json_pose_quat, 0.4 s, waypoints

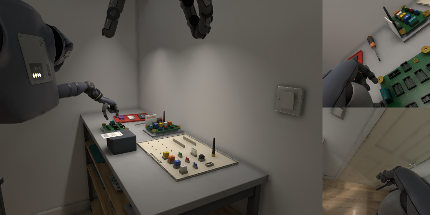R 400 -269 454, 0 0 -100, 100 0 0, 96, tips 15 -12 123, 21 106 124, 4 106 125, -13 107 122, -28 104 102. L 172 725 74, 8 3 -100, -91 -40 -9, 23, tips 15 -20 124, 15 -74 125, 6 -43 74, -10 -40 66, -21 -39 59. Base. Camera 390 -574 414, 6 97 -21, 100 -6 0
{"right": {"position": [0.400, -0.269, 0.454], "rotation": [0.000, -0.707, -0.707, 0.000], "gripper": 0.096, "thumb": [0.015, -0.012, 0.123], "index": [0.021, 0.106, 0.124], "middle": [0.004, 0.106, 0.125], "ring": [-0.013, 0.107, 0.122], "little": [-0.028, 0.104, 0.102]}, "left": {"position": [0.172, 0.725, 0.074], "rotation": [0.035, -0.836, 0.547, -0.026], "gripper": 0.023, "thumb": [0.015, -0.020, 0.124], "index": [0.015, -0.074, 0.125], "middle": [0.006, -0.043, 0.074], "ring": [-0.010, -0.040, 0.066], "little": [-0.021, -0.039, 0.059]}, "base": [0.000, 0.000, 0.000]}

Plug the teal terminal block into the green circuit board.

{"right": {"position": [0.400, -0.270, 0.454]}, "left": {"position": [0.170, 0.725, 0.063], "rotation": [0.062, -0.830, 0.554, -0.038], "thumb": [0.015, -0.019, 0.124], "middle": [0.006, -0.044, 0.073]}}
